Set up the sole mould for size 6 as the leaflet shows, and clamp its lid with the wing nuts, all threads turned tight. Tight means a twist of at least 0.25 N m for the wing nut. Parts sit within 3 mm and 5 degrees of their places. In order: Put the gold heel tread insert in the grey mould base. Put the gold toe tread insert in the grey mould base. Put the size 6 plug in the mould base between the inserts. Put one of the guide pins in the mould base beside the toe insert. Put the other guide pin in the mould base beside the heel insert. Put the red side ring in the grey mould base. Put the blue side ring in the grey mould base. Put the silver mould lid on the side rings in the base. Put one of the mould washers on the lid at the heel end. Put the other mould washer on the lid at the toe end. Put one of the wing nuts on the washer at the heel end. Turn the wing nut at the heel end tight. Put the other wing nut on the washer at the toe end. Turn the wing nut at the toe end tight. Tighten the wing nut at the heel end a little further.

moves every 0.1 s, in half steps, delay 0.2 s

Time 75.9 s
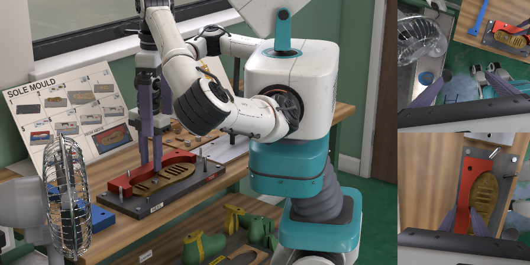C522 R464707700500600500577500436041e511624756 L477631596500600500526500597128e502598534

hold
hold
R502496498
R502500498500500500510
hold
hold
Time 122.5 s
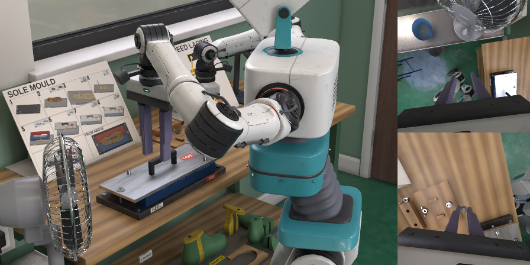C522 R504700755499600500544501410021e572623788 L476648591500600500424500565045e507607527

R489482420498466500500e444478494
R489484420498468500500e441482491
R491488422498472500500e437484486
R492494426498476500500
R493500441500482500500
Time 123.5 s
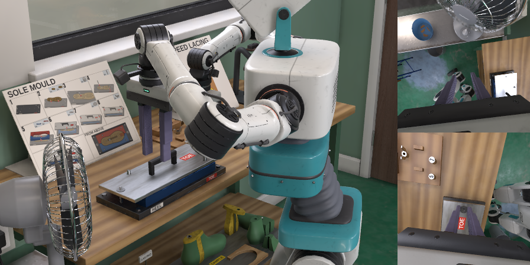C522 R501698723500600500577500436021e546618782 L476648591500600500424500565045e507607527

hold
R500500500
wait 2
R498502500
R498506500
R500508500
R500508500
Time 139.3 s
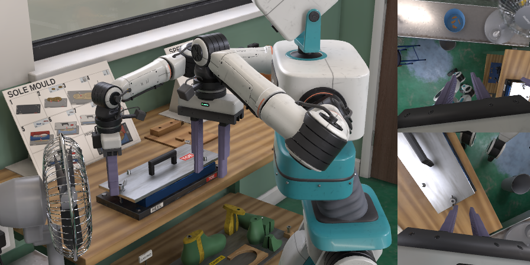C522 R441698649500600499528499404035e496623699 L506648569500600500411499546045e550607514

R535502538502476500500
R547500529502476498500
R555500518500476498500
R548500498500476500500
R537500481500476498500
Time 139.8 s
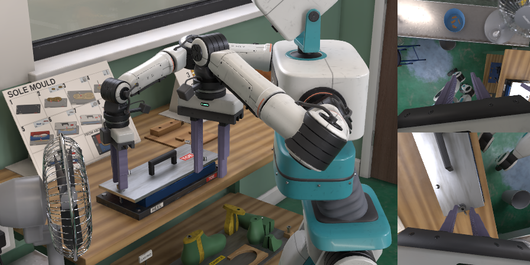C522 R449698657499600500548500412036e497620716 L506648569500600500411500546045e550607514

R521502468500474498500
R507502461500474498500
R486500460500476498500
R471500465500476500500
R462500475498474500500
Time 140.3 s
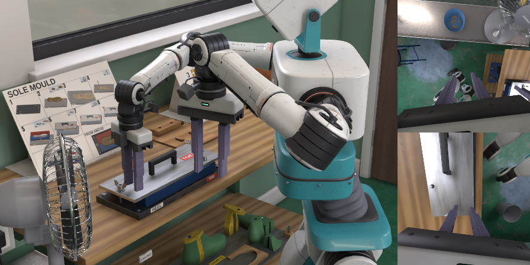C522 R454699650500600501569500427036e496620711 L506648569500600500411500546045e550607514

R462500494500476500500
R466500513500476502500
R475500529500476502500
R488500544500476502500
R504502554500476502500
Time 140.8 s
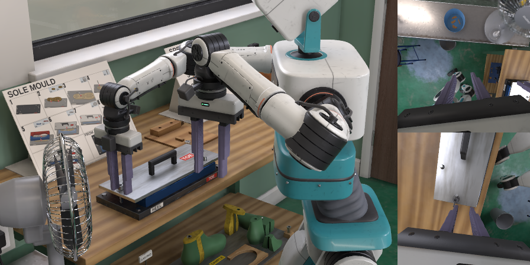C522 R446699649500600500583500444035e496623704 L506648569500600500411500546045e550607514

R519502553500476500500
R532502548502476500500
R538500531502476500500
R539500509500476498500
R533500489500476498500
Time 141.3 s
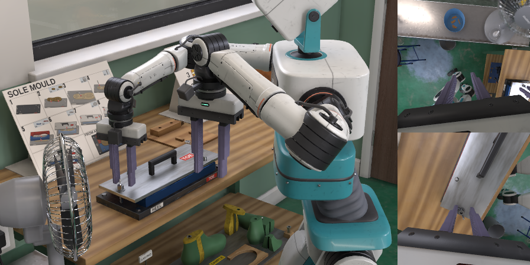C522 R451699661499600499595501468036e497621721 L506648569500600500411500546045e550607514

R529500472500474498500
R515500458500474498500
R500500453500476498500
R487500456498476500500
R474502468500474500500
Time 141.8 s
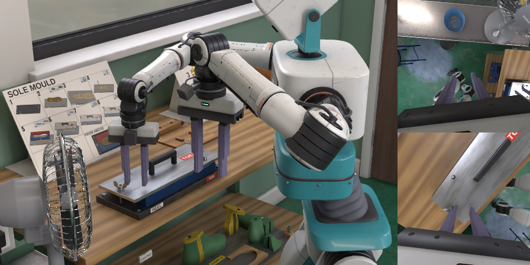C522 R456699656500600500599500489036e497621716 L506648569500600500411500546045e550607514

R466502488500474500500
R463500508498476502500
R465500527498476502500
R472500543500476502500
R484500554502476502500
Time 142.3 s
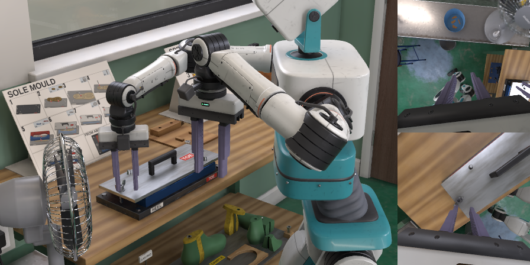C522 R448699653500600499599500515036e496624710 L506648569500600500411500546045e550607514

R495502558502476500500
R512502548500476500500
R526500532500476500500
R532500513500476498500
R538500496500476498500
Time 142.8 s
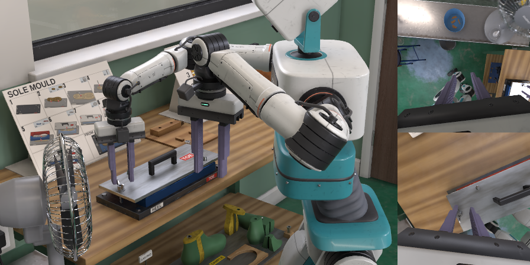C522 R448699664499600499593501536037e498623722 L506648569500600500411500546045e550607514

R536500477502476498500
R529500463502474500500
R516500454500474500500
R499500457498476498500
R480502469498476498500
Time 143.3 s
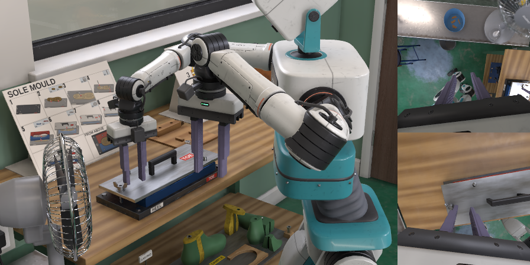C522 R456699659499600500580500559036e497623721 L506648569500600500411500546045e550607514

R467502484498474500500
R458500503498474502500
R459500520500478502500
R474500517500486502500
R488500510
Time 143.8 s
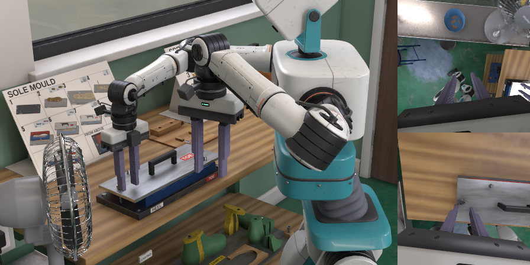C522 R449699656501600499566500575036e496625714 L506648569500600500411500546045e550607514

hold
hold
R497490503
R499480504502502500503
R503474513
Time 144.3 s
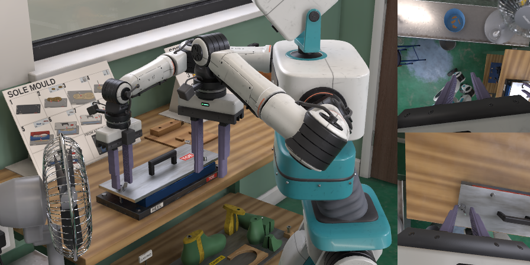C522 R447699658500600499563501578036e496624714 L506648569500600500411500546045e550607514

R508476528500504500512
R514484556498510500500e510478557
R519490580500516500514e519480580
R524496593500520500500
R525500600500522498500
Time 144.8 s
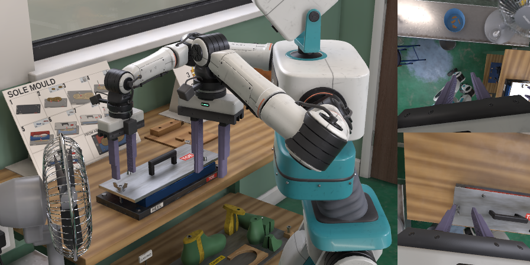C522 R449693670499600500569501573053e499619727 L506648569500600500411500546045e550607514

R526504604500524498500
R527504602500526498500
R527506602500528498500
R525506602500530498500
R525508602500530498500
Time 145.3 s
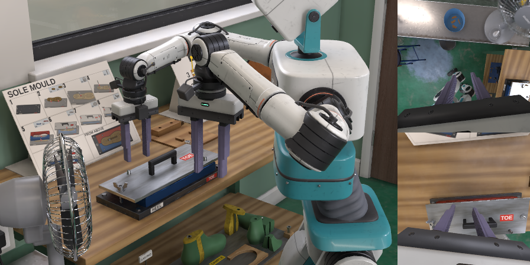C522 R456694698499600500584501554053e510620751 L506648569500600500411499546045e550607514

R525508602500532498500
R527510602500532498500e557500556
R527510602500534500500
R525508602502534500500
R524510604502534498500
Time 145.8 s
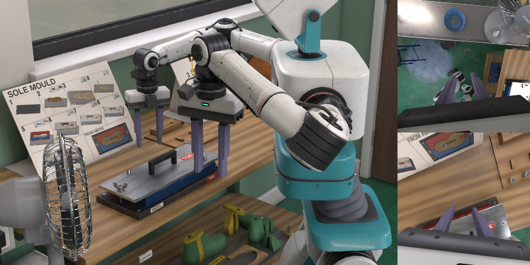C522 R463696727499600499597501525053e527621769 L506648569500600500411499546045e550607514

R525510602500534498500
R525510602500532500500
R525508602500532500500
R525508602500532500500
R525510602502530500500
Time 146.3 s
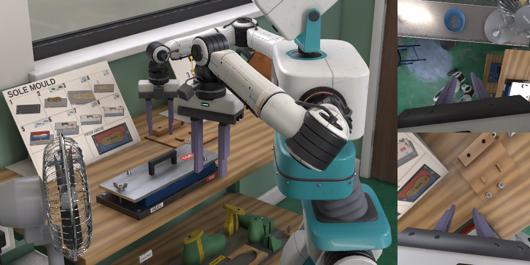C522 R470699753500600499600500496053e542624778 L506648569500600500411500546045e550607514

R525510602502530498500
R524510604502528498500
R524510604502526500500e525500508
R525510602500524500500e521500505
R525510600500522500500e512502503
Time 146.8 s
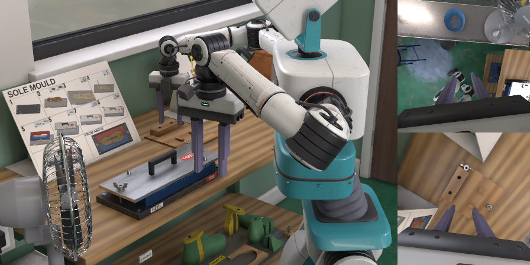C522 R477702785500600500594500466053e552625782 L506648569500600500411499546045e551607514

R523508589502518500500
R520506578502514500500
R514506556502510500500
R506504536
R502502519502502500500
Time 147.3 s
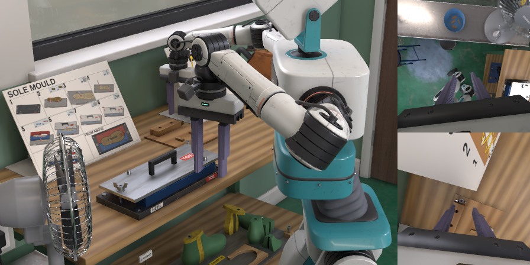C522 R483704807500600499587500452053e553626782 L506648569500600500411499546045e551607514

hold
hold
hold
R496512499
R494524499500498500500
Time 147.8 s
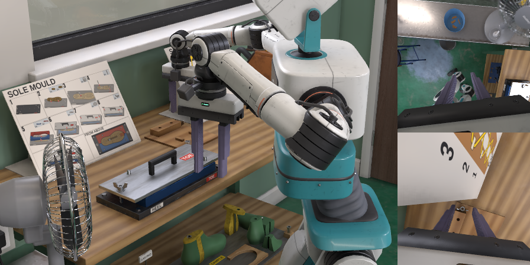C522 R484704810500600500587500450053e553626782 L506648569500600500411500546045e550607514

R497528497
R497526497
R500522500
R500516500
R500508500
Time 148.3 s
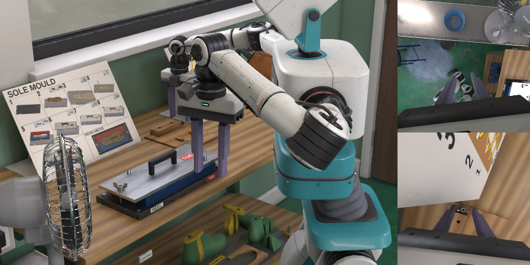C522 R483711810500600500587500451053e551628781 L506648569500600500411500546045e550607514

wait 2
R500500500500500500460
R500500500500500500460
R500500500500500500460
hold
R500500500500500500460
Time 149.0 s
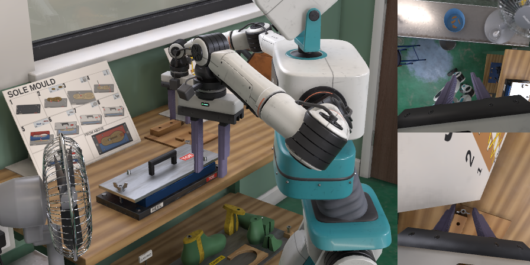C522 R483712810500600500587500451043e550628781 L506648569500600500411500546045e550607514

R500500500500500500490
R500500500500500500490
R500500500500500500490
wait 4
R500488500
R500476500
R500464500
R498454498
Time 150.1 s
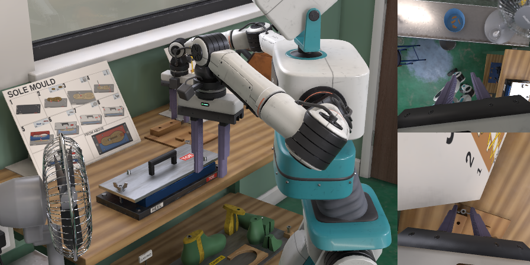C522 R482710810500600500587500451040e551628781 L506648569500600500411500546045e550607514

R494450490500496498500
R488452481500490498500
R474460459500484500500
R463468443500480500500
R463478437500476500500e473486492
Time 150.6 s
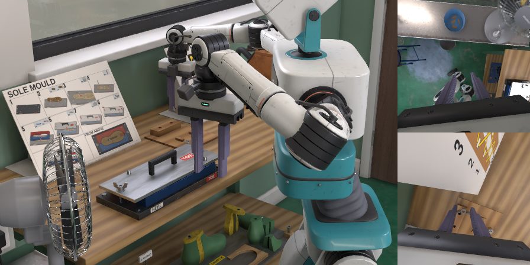C522 R479697805500600500590501457040e551625781 L506648569500600500411500546045e550607514

R467488435498476500500
R478490434498476500500
R489492430500472500500
R502492425500470500500
R513492421498466500500
